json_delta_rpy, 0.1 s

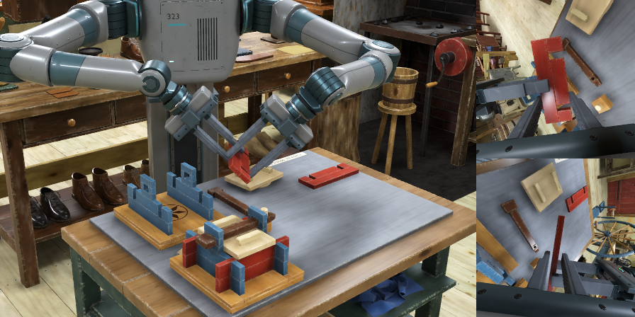R 602 9 170, 16 69 -71, 17 69 71, 26. L 643 19 162, -16 -69 -71, 17 69 -71, 59. Base. Camera 1963 -328 740, -89 23 -38, 24 97 1

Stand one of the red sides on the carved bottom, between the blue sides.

{"right": {"position": {"x": 0.2, "y": 0.5, "z": 0.0}}, "left": {"grip": 0.38}}
